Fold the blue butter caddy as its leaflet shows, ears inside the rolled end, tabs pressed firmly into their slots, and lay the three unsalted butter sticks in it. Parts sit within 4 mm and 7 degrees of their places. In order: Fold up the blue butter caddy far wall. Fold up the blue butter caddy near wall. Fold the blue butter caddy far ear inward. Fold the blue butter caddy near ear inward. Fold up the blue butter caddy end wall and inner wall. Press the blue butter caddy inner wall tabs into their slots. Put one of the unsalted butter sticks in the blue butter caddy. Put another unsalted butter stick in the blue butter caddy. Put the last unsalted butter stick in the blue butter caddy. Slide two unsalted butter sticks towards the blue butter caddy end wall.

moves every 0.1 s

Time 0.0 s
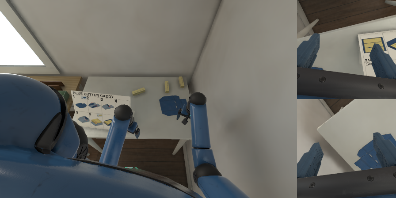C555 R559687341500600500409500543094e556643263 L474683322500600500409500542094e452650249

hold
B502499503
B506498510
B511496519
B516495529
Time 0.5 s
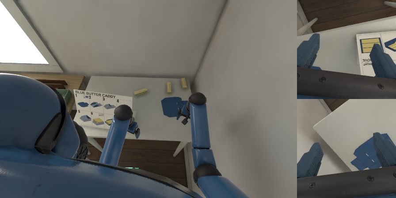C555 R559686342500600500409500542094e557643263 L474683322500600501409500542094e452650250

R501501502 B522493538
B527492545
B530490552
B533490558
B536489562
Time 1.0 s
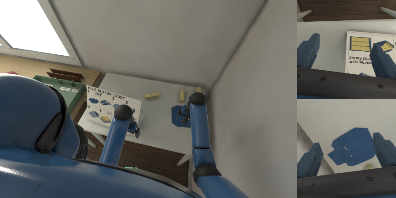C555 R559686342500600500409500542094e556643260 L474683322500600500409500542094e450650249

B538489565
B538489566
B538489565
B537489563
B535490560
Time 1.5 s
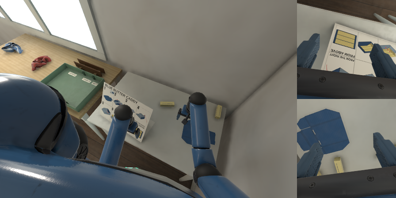C555 R559687341500600500409500542094e555642260 L474683322500600500409500542094e450650249

B532491556
B528492550
B524492542
B519494534
B514495525
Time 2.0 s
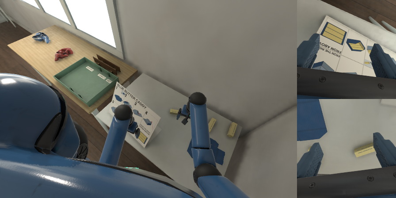C555 R559687341500600500409500542094e556642261 L474683322500600500409500542094e451650249

B508497515
hold
hold
hold
hold
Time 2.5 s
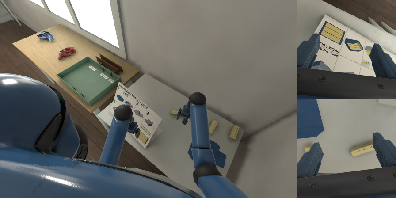C555 R559686342500600500409500542094e557643263 L474683322500600500409500542094e452650250

hold
hold
R512504502505489502460 L516502499501506497460
R524507502511478503460 L533504496503512494460
R529508501513473504460 L545505493503516493460
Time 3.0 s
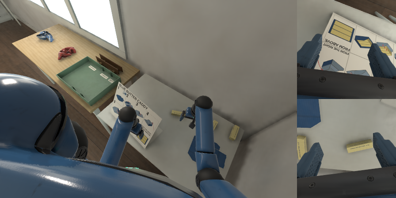C555 R566689342496599510403494522086e559644259 L484684321506600503415503553079e450650249

R529507501514472504500 L553506492502519492460
R529508502514473504460 L556507493502521491460
R528508502513473504460 L556507494502521490460
R527508503513472504460 L556507494502521490460
R527508502514472504460 L556507493503521490472
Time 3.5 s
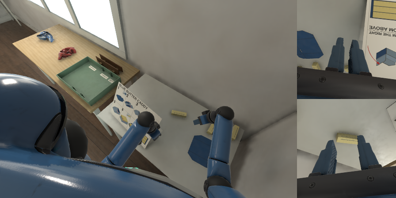C555 R581693343477593527407487467033e566646253 L514688317522597501443512581007e448651257

R527507501514473504460 L556506492503521490500
R528506500514473504500 L556506491503521490500
R528506500514472504500 L556506491502521490500
R527507499513473504500 L556506492502521490500
R525507499512475503500 L556506492503521490500
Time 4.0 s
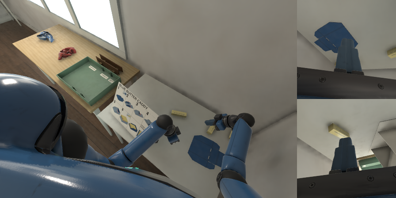C555 R596697343454582532436494423000e577642257 L544692313538592494481514597000e457652268

R522506500511478503500 L555506492503521490500
R513503500507486502500 L555506492503521490500
L555506491503521490500
L554505490503521490500
L553505491502521490500
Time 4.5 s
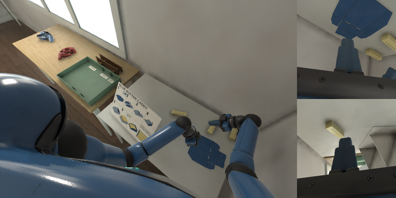C555 R600698343446578531450500413000e585637262 L574695308549585481522509597000e474650278

L552505492502520490500
L551505492503519490500
R500500500 L541504493503516492500
L529502496502511495500
L515501498501506497500
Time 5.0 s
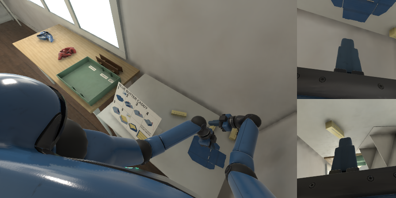C555 R600698343446579531450500413000e584637262 L595698304553579469549500587000e492643286

hold
hold
hold
hold
hold
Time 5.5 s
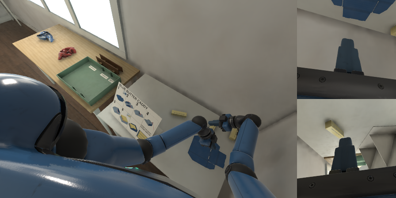C555 R600698343446579531450500413000e585637262 L596698304553579469550500587000e494643287

R501502500 L501501500
R500507500e500507500 L500506500e500507500
R500513499e499516499 L500514500e500515500
R499520499e499521500 L499521500e500520500
R500525500e500520501 L500525500e500520500
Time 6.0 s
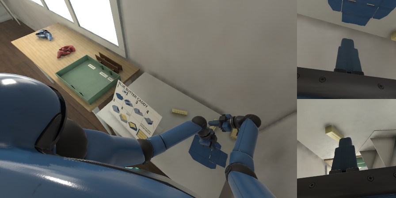C555 R600699343446579531450500413000e585636262 L596699304553579469550500587000e494641287

R500525501e501520501 L500524500e500520500
R500521501e500520500 L500521500e500520500
R500518500e499520500 L500519500e500520500
R500520499e500520500 L500520499e500520500
R500520499e500520500 L500519499e500520500
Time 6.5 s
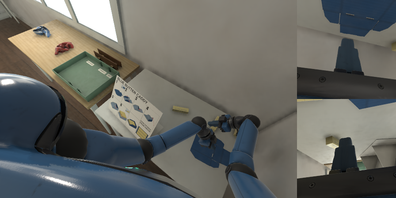C555 R600700343446579531450500413000e585636262 L596700304553579469550500587000e494641287

R500519500e500520500 L500519500e500520500
R500519500e500520500 L500519500e500520500
R500519500e500520500 L499520500e500520500
R500516500e499520499 L499517500e499520500
R500510500e499519499 L500510500e499518500
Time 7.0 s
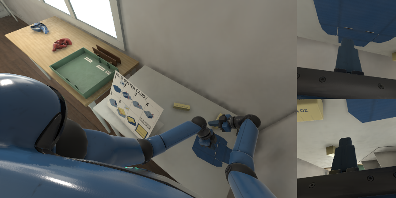C555 R600699343446579531450500413000e585636262 L596699304553579469550500587000e494641286

hold
hold
hold
hold
hold
L499514501
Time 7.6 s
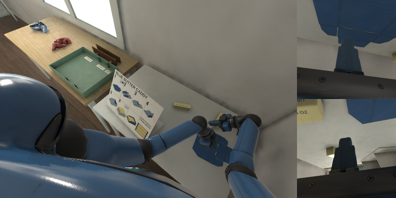C555 R600698343446579531450500413000e585637262 L596698304553579469550500587000e494643287

L498526501
L498527501
L499521501
L499516500
L498512500
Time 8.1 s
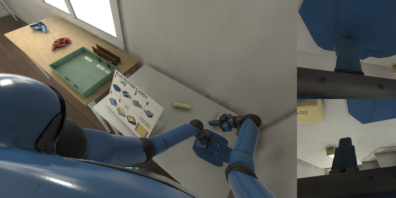C555 R600698343446579531450500413000e585637262 L595710305553579469550500587000e496641288

L492506502
L486504505
L482505506
L481505507
L481505506
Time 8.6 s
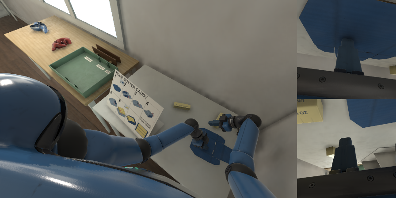C555 R600698343446579531450500413000e585637262 L590711308554578469550499587000e491644288

L482505505
L488505503
hold
hold
R500514500
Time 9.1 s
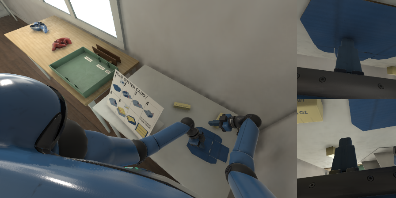C555 R600698343446579531450500413000e585637262 L586711309554578469550499587000e488645287

R501527500
R501527500500501499500
R502521500
R500516499
R500511500
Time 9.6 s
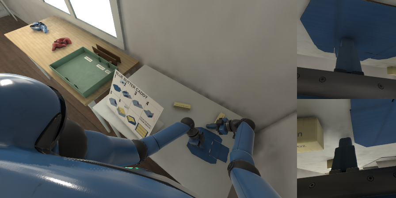C555 R601710343447579531449500414000e587635265 L586711309554578469550499587000e488645287

R500506501
hold
hold
hold
R499502499
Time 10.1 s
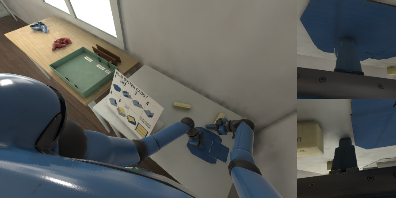C555 R601711343447579531449500414000e588634266 L586711309554578469550499587000e488645287

R498502497
R497502495
R496502494
R497501495
R498500497
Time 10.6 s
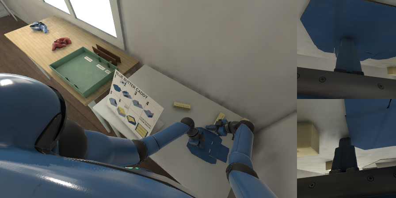C555 R600711341448579532449501414000e586637263 L585711309554578469550500587000e488645287

R498497498
R498493498
R498490497
R497488496
R496488494
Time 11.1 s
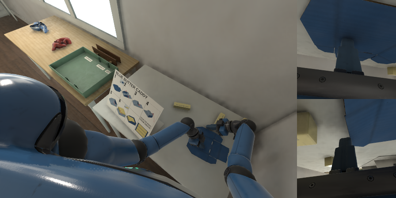C555 R599706340448579532449501414000e584639261 L585711309554578469550500587000e487645287

R495487492
R494489490
R493491489
R493497489
R493503489
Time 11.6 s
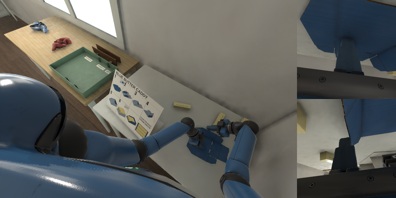C555 R597701336448579532449502414000e580642255 L585711309554578469550500587000e488645287

R492504487
R491501486
R491500485
R490502484
R490505484
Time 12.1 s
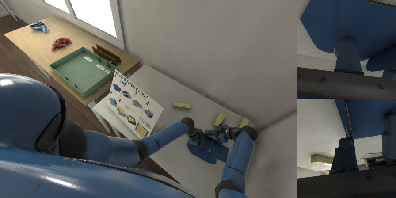C555 R592703328448579532449501414000e575646248 L585711309554578469550500587000e488645287

R491508485
R492511488
R494514491
R496516493
R496519494
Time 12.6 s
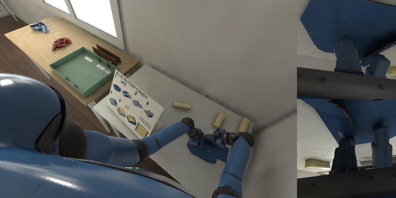C555 R590707324447578533449502414000e572648244 L586711309554578469550499587000e488645287

R497518495
R497518496
hold
hold
hold
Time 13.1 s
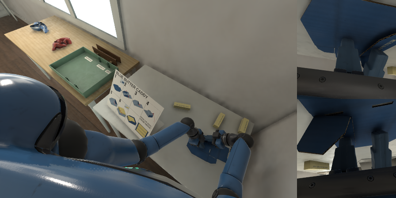C555 R590709323447578533449501414000e572648243 L586711309554578470550499587000e488645287

hold
hold
hold
hold
hold
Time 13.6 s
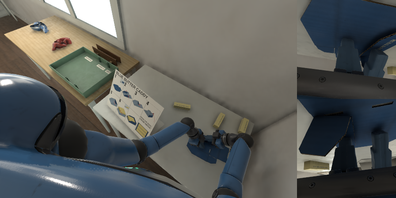C555 R590709323447578533449501414000e572648244 L586711309554578470550499587000e488645287

hold
hold
hold
R498510498
R499502500
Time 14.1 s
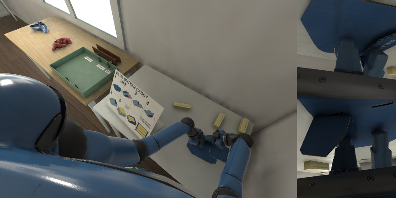C555 R590709323447578532449501414000e572648243 L586711309554578469550499587000e488645287

R501493502
R503487505
R505484509
R506485512
R508487514
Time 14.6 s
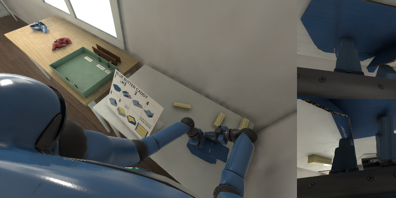C555 R592702327447579531449500414000e573647246 L585711309554578469550500587000e488645287

R508488514
R506488510 L498503499
R497494496 L496495494
R490503483 L492488486
R490520484 L487488472
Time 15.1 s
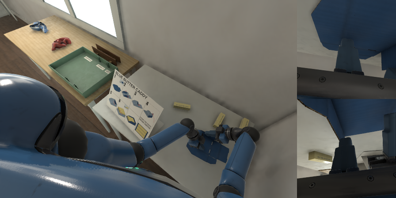C555 R590700325447579531449500414000e572647245 L583707304553579469550500587000e484646284

R496533493 L482496461
R499531498 L483502463
R501521500 L488506472
R501511501 L494511485
L498513495
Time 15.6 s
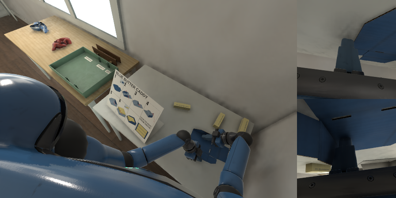C555 R590711325447579531449500414000e573647246 L576710290553579470550500587000e474650276

L500509500
hold
hold
L502502503
L502502505
L503502507
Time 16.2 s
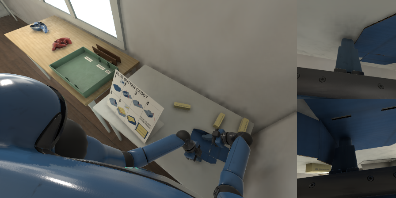C555 R591711325447579532449501414000e574647246 L577711291553579469550500586000e474650276

L504501507
hold
L503500503
L503496502
L503492503
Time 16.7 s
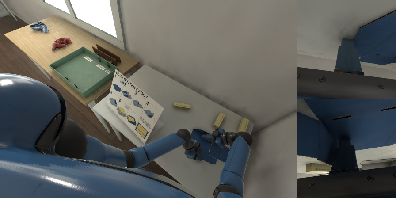C555 R591711325447579532449501414000e574647246 L577711292553579469550501586000e475650277

L503489504
L503488504
L504487506
L505486508
L507487511
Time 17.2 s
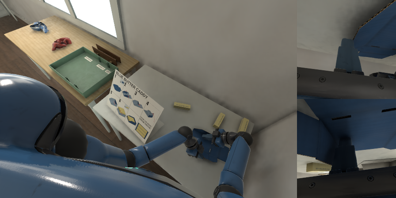C555 R591711326447579532449501414000e574647246 L578705294553579469550501586000e476650278

L508490512
L508496512
L508501512
L508502513
L508501514
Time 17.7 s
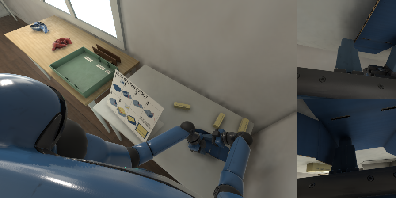C555 R591711326447579532449501414000e574647246 L582702299553579469550500586000e480648281

L510500516
L510502517
L510505517
L509508516
L508511513
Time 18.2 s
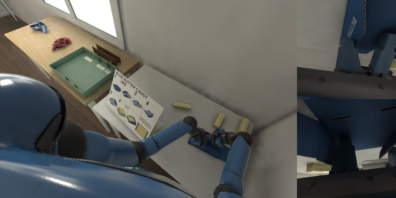C555 R591711325447579532449501414000e573647246 L586704307553579469550500586000e487645286

L506512511
L504514507
L503517506501500500500
L502517504
L502517503
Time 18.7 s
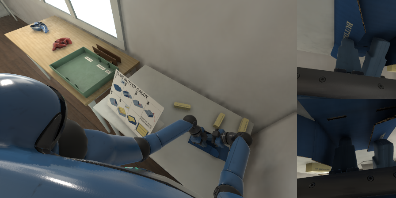C555 R591711326448579532449501414000e575647247 L589708311554578468551500586000e492643290

hold
hold
L501511501
hold
hold
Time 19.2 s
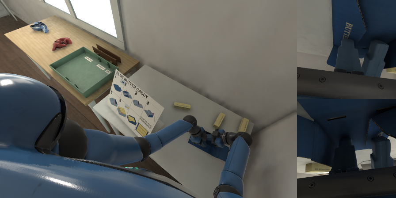C555 R591711326447579532449501414000e574647246 L589709311554578468551500586000e492643290

hold
hold
hold
hold
hold
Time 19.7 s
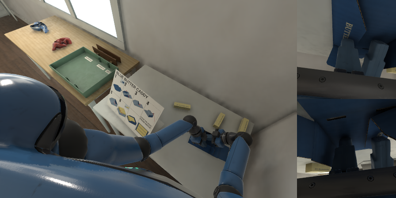C555 R591711326447579532449501414000e574647246 L589709311554578469551500586000e492643290

hold
L501509501
L500501499
L499492497
L497487494
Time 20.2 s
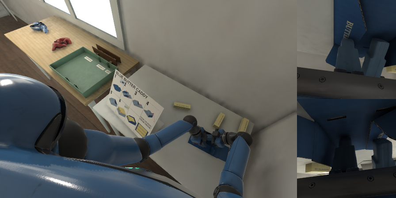C555 R590711325447579531450500414000e573647246 L588707310553579469550500586000e490644288

L495485491
L493486488
L493488487
L493488487
R500502500 L494488491499500500540
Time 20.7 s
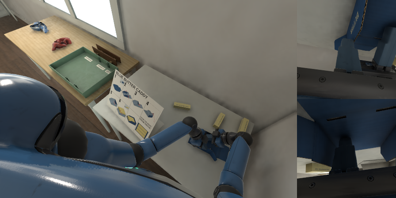C555 R590711325447579531449500414000e573647246 L584699304553579469550500586000e484647283

R499491499 L497491505499500500540
R498478497 L499496519500500500540
R499469497 L501497529500501500540
R501469498499500499500 L500498532500501500540
R509479500495500493500 L500497527500500500540
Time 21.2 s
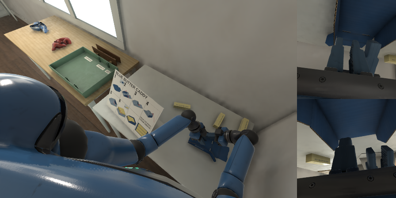C555 R590699324448580531449500414000e571648243 L583696314553579468551500586023e486645288

R518492503491500486500 L500498520500499500540
R525499506489500482500 L501499511500500500540
R529502507488500480500 L500500504500500500540
R530503507488500479500 L500500500501500500528
R530503507488499480500
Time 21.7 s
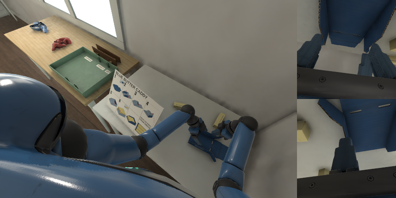C555 R603698326478597513449500414000e573645251 L583696319553579469551500586094e488644290

R527502506489500481500 L500500499500500500500
R523501505491500483500
R514500503495500490500
R504500501498500497500
R500500500
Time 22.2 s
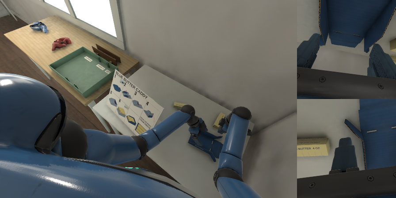C555 R613699329500600500449500414000e575642258 L583696319553579469551500586094e488644290

hold
hold
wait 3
R499500499
hold
hold
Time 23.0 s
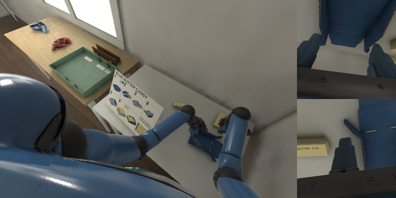C555 R613699329500600500449500414000e575642258 L583696319553579469551500586094e488644291

hold
R501510503 L501506502
R501519504500499500500 L502512504500499500500
R501521503 L501513504
R501518499 L500510501
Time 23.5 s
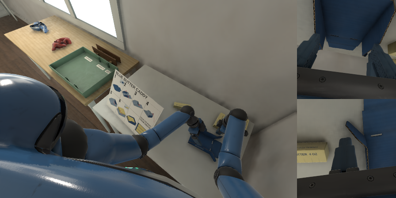C555 R613706330500600499450500413000e575642260 L584700321554578469550500587094e489643291

R502510488 L499508499
R505503477
R508500473
R508501472
R499501476 L499508499
